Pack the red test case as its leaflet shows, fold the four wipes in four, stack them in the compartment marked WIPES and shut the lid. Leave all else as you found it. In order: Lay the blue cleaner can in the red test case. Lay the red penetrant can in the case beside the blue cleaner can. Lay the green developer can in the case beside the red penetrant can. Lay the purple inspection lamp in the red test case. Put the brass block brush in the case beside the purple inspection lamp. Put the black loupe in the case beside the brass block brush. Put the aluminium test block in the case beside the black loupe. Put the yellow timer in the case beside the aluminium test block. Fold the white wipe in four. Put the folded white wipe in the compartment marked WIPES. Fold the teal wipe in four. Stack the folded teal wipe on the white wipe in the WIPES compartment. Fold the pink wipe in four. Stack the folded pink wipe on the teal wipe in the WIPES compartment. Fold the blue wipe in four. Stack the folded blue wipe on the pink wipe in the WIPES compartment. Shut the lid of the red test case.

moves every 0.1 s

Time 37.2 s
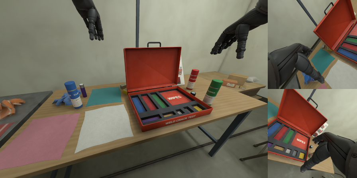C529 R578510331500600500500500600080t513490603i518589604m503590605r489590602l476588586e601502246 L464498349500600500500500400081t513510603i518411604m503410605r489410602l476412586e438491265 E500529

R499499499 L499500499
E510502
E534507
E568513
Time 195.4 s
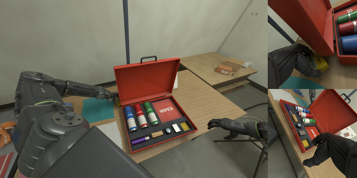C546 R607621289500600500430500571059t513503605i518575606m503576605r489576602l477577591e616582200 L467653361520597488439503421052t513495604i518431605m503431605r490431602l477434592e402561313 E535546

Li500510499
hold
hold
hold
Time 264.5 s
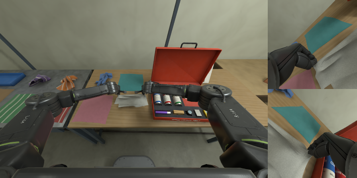C549 R519645363500600500497500600000t512534604i519542605m504541605r489538602l476540592e580575301 L469645362501600500503500400000t517461602i517455606m504468602r490461602l477460592e410580295 E500549

R500517515 L500516514
R500516514 L500516514
R500515513 L500515513
R500515512 L500514512
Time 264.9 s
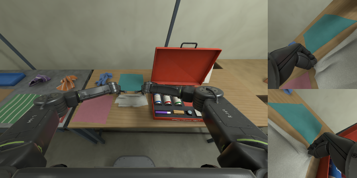C549 R519650368500600499497501600000t512534604i519542605m504541605r489538602l476540592e575578302 L469650367501600500503500400000t517461602i517455606m504468602r490461602l477460592e415583296 E500549

R500513509 L500512509
R501509507 L500510507
R500505504 L500506504
hold
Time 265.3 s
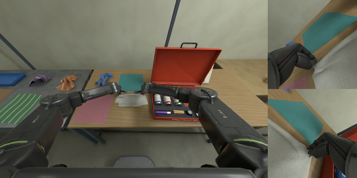C549 R519655371500600500497500600000t512534604i519542605m504541605r489538602l476540592e572580302 L469655370501600500503500400000t517461602i517455606m504468602r490461602l477460592e418584297 E500549

hold
hold
hold
R500500500 L500499501
R500500502 L500500503
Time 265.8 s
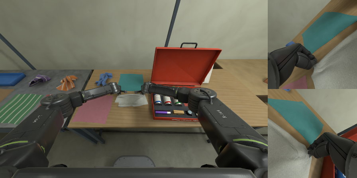C549 R519655372500600500497500600000t512534604i519542605m504541605r489538602l476540592e572581302 L469655371501600500503500400000t517461602i517455606m504468602r490461602l477460592e418584297 E500549

R500500504 L500500506
R500500505 L500500508
R500500506 L500500508500501500500
R501500506 L500500508
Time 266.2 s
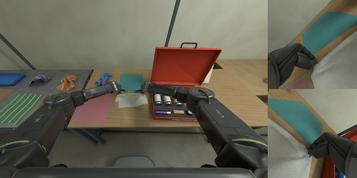C549 R518656374500600500497500600000t512534604i519542605m504541605r489538602l476540592e570581302 L469655374501600500502500400000t517461602i517455606m504468602r490461602l477460592e420584297 E500549

R501500505 L500500507
R501500504 L500499507
R500499502
hold
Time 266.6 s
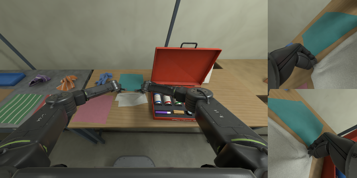C549 R519656375500600500497500600000t512534604i519542605m504541605r489538602l476540592e569581302 L469655376501600500502500400000t517461602i517455606m504468602r490461602l477460592e422584298 E500549

hold
R500499499
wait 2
Lt498490495i499512495m500498501r499499500l500499500
Lt496501499i500502498m499489503r499493500l498490501
Lt495514502i501490499m499477504r499484500l498482501
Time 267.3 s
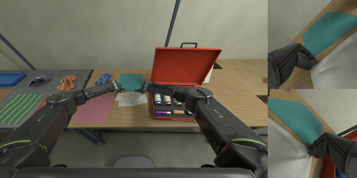C549 R519656375500600500497500600000t512534604i519542605m504541605r489538602l476540592e569581302 L469655376501600500502500400000t517463602i517455606m504462604r489457602l476454593e422584298 E500549

Lt495518503i501487500m499476503r500484500l499483500
Li501488500r501490500l501491499
Lr501493500l501495499
Ll501497499
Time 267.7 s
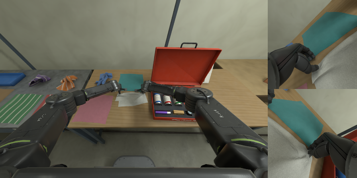C549 R519656375500600500497500600000t512534604i519542605m504541605r489538602l476540592e569581302 L469655376501600500502500400025t512479605i518442605m503442605r490443602l476441592e422584298 E500549

Li500499500r500497500
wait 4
L500497499500500501500
L500494499
L500490497
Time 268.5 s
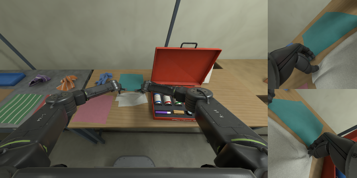C549 R519656375500600500497500600000t512534604i519542605m504541605r489538602l476540592e569581302 L468655376500600500502500400026t512480605i518441605m503442605r490441602l477439592e422584298 E500549

L499489495500501501500
L497489489500504500500
L494491482500506500500
L491494476500508500500
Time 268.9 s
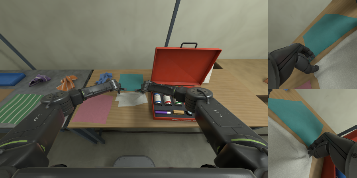C549 R519656375500600500497500600000t512534604i519542605m504541605r489538602l476540592e568581302 L468652374500600500500500400026t512480605i518441605m503442605r490441602l477439592e418583297 E500549

L489496472500510500500e472494488
L489498471500510500500e474495488
L490500472500510500500e476494488
L493503477500508500500
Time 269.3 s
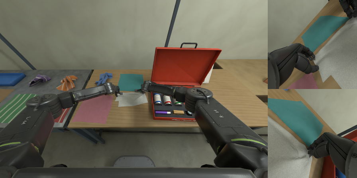C549 R519656375500600500497500600000t512534604i519542605m504541605r489538602l476540592e569581302 L464651365499600501488501401026t512480605i518441605m503442605r490441602l477439592e408581293 E500549

L495507483
L498510489
L500511492
L500510494
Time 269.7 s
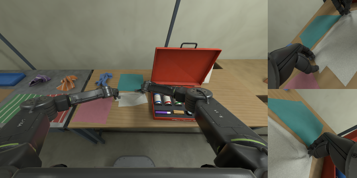C549 R519656375500600500497500600000t512534604i519542605m504541605r489538602l476540592e568581302 L463654360499600501484500401026t512480605i518441605m503442605r490441602l477439592e406582291 E500549

L501508496
L500507497
L501506498
L500504499
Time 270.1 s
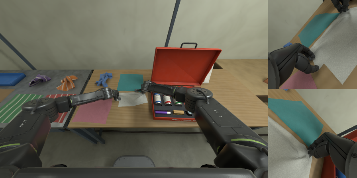C549 R519656375500600500497500600000t512534604i519542605m504541605r489538602l476540592e568581302 L463657360499600500484500401026t512480605i518441605m503442605r490441602l477439592e406583290 E500549

L500503499
hold
hold
Lt500496500i500502500m500503500r500503500l500503500
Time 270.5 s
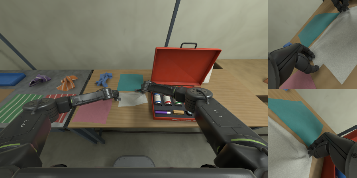C549 R519656376500600500497500600000t512534604i519542605m504541605r489538602l476540592e568581303 L463657360500600501484501401026t512480605i518442605m503442605r490441602l477439592e406584290 E500549

Lt500494500i500504500m500505500r500505500l500505500
Li500504500m500505500r500505500l500505500
Lt500495500i500505500m500506500r500505500l500505500
Lt500495500i500505500m500506500r500505500l500505500
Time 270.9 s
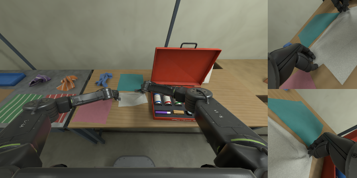C549 R519656376500600500497500600000t512534604i519542605m504541605r489538602l476540592e568581303 L463657360500600501484501401014t512474605i518446605m503448606r490447602l477445592e406584290 E500549

Lt500495500i500505500m500506500r500505500l500505500
Lt500494500i500505500m500506500r500506500l500505500
Lt500494500i500506500m500506500r500506500l500505500
L500502499t500494500i500506500m500506500r500506500l500505500
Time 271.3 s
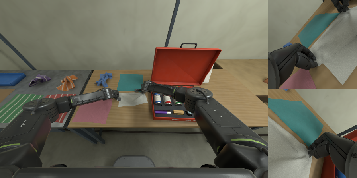C549 R519656376500600500497500600000t512534604i519542605m504541605r489538602l476540592e568581303 L463657360500600501484501401005t513469605i518450606m503455606r490453603l476451592e406584291 E500549

Lt500493499i500507499m500506499r500506500l500505500
Lt500493499i500508499m500506499r500506500l500505500
Lt500492499i500508498l501505500
Lt500497499i500508498r500503499l501505500
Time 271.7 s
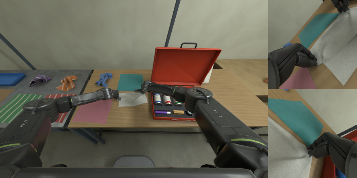C549 R519656376500600500497500600000t512534604i519542605m504541605r489538602l476540592e568581303 L463657360500600501484501401000t512467606i519455606m503460606r490461603l477458592e406584291 E500549

Lt501491497i499505498
Lt502481493i498511496m501506497
Lt503472489i498514494m501508496
Lt503471488i498516494
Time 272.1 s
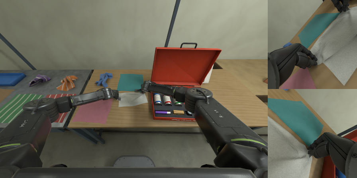C549 R519656376500600500497500600000t512534604i519542605m504541605r489538602l476540592e568581303 L463657360500600501484500401000t512462605i522456606m502463605r490462602l477461592e406584291 E500549

Lt503471488
Lt503480490
Lt504483491i497515493
hold
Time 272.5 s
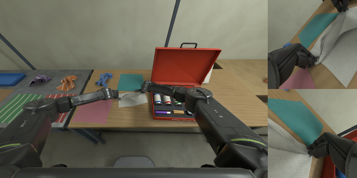C549 R519656376500600500497500600000t512534604i519542605m504541605r489538602l476540592e568581303 L463657360500600501484501401000t510453602i518458606m502462606r490462602l477461592e406584291 E500549

Lt505484492
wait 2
L499500498
L499498498
L499495498499500500500
L500492498
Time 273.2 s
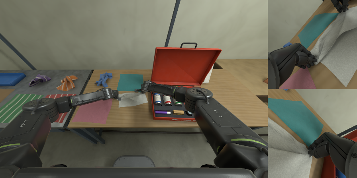C549 R519656375500600500497500600000t512534604i519542605m504541605r489538602l476540592e568581302 L463657359500600500484500401000t510453602i518458606m502462606r490462602l477461592e406584290 E500549

L501491497
L502490496
L502491495
L502492494500499500500
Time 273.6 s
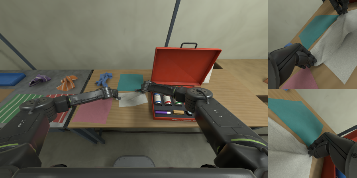C549 R519656375500600500497500600000t512534604i519542605m504541605r489538602l476540592e568581302 L463654359500600500484500401000t510452602i517460605m502462606r490462602l477461592e405582290 E500549

L503494491500497500500
L504496489500496500500m502507496
L504498487500495500500
L505499486500495500500
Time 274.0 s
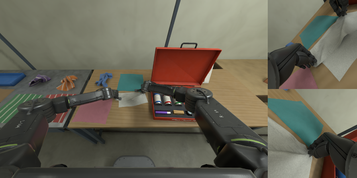C549 R519656375500600500497500600000t512534604i519542605m504541605r489538602l476540592e568581302 L464652356500600500487500401000t510452602i517460605m502462606r490462602l477461592e404583289 E500549

L505500485500495500500t502510503i501499501m501497500r500496500l499497500
L505499486500495500500t502511503l500496500
L505499486500495500500
L505499486500494500500t501508503l500498500
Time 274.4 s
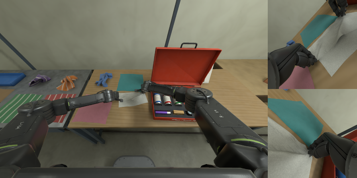C549 R519656375500600500497500600000t512534604i519542605m504541605r489538602l476540592e568581302 L466652351500600500493500400000t512454602i518459605m503460605r490458602l477457592e404584288 E500549

L505500485500494500500t500508502
L505500485500494500500i501500500e502502500
L504500485500495500500t499508502
L505500485500495501500t499506501m500499500
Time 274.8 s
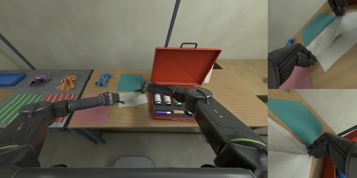C549 R519656375500600500497500600000t512534604i519542605m504541605r489538602l476540592e568581303 L467653347500600500500500400000t512455601i519460605m503460605r490458602l477457592e404585287 E500549

L504500486500495501500
L504501487500496500500t498505501i501499500m500499500
L503503489500496500500
L503504491500497500500t498505501
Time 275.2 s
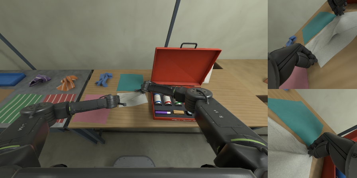C549 R519656375500600500497500600000t512534604i519542605m504541605r489538602l476540592e568581303 L468653343500600500505500400000t512455600i520461604m503460605r490458602l477457592e404587287 E500549

L503504493500497500500i501498501
L502503494t497505501
Li501498501
Lt497505501i501498501
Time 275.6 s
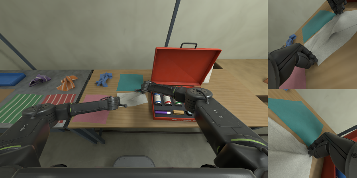C549 R519656375500600500497500600000t512534604i519542605m504541605r489538602l476540592e568581303 L469654341500600500507500400000t512456600i520460605m503460605r490458602l477457592e405588286 E500549

hold
L500500499i501498501
Lt496505501
Li502498501
L500498500t496507501i502496501m499497501r500498501l499498500
L500496501t496515503i502490503m499491502r500492501l498492501
